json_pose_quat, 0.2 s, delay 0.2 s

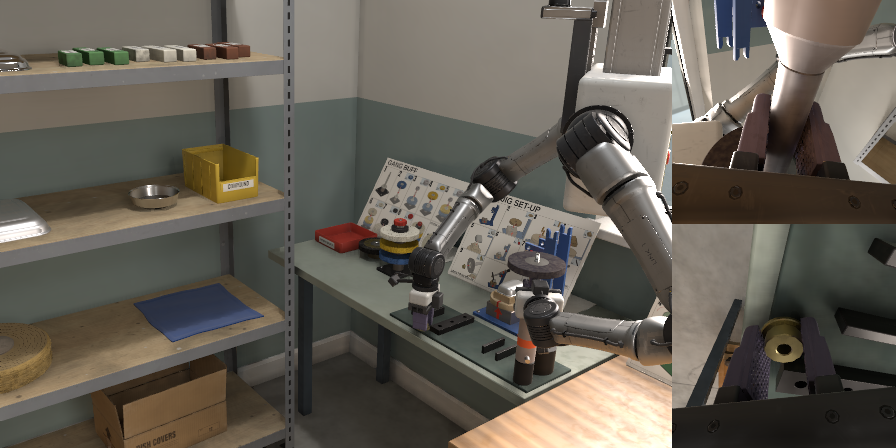R 426 -65 18, 0 0 -100, -8 -100 0, 28. L 133 85 237, 29 -96 0, 96 29 0, 24. Base. Camera -45 1590 888, 38 -86 -33, -91 -41 2
{"right": {"position": [0.426, -0.065, 0.018], "rotation": [0.001, 0.999, -0.040, 0.000], "gripper": 0.028}, "left": {"position": [0.133, 0.085, 0.237], "rotation": [0.570, 0.419, 0.568, -0.420], "gripper": 0.024}, "base": [0.000, 0.000, 0.000]}

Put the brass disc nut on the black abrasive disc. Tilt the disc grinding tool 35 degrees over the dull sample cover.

{"right": {"position": [0.428, -0.064, 0.060], "rotation": [0.001, 1.000, -0.027, 0.000], "gripper": 0.000}, "left": {"position": [0.142, 0.081, 0.261], "rotation": [0.561, 0.429, 0.563, -0.430], "gripper": 0.000}}
